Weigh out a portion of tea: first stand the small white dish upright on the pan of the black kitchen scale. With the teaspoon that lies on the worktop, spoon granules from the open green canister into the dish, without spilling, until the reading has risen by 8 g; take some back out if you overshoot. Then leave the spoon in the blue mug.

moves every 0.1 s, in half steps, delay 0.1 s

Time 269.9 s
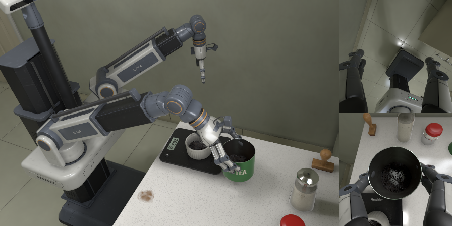C541 R527681406562575478466500406088t500446646i512551647m488551647e466645428 L508712568500600500504500400126t500575645i512426647m488426647e485661564

R586500513
R567512508
R547528506
R527536505
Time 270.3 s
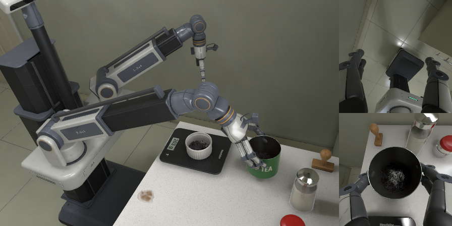C541 R545683408562575478466500406088t500446646i512551647m488551647e483645429 L508712568500600500504500400126t500575645i512426647m488426647e485661564

R515532505
R504520501
hold
R497496500
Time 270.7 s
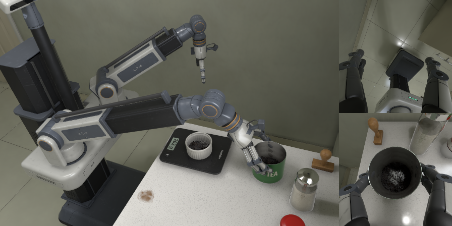C541 R548690408562575478466500406088t500446646i512551647m488551647e487651429 L508712568500600500504500400126t500575645i512426647m488426647e485661564

hold
hold
R497498500
R497502500
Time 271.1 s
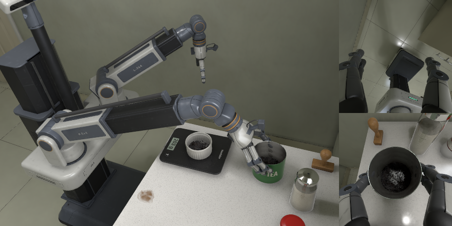C541 R548689408562575478466500406088t500446646i512551647m488551647e487652429 L508712568500600500504500400126t500575645i512426647m488426647e485661564

R497504500
R497506500
R497506500
R497496500
